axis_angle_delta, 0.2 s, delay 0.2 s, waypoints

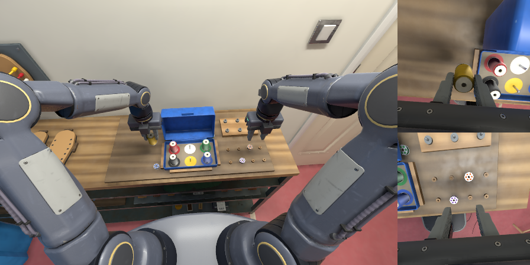R 417 -251 166, 0 0 -100, 0 -100 0, 40. L 471 159 129, 0 0 -100, 0 -100 0, 33. Base. Head -4 53. Camera 46 -5 716, 59 -4 -80, -7 -100 0

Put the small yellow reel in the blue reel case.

right position: 0.1 -0.1 0.0; rotation: 0.79 0.26 -0.55 0.3
left position: -3.6 -8.8 0.0; rotation: -0.55 0.82 -0.16 0.4; gripper: 0.0
base: 0.0 0.0 0.0
head: 0.1 -0.1
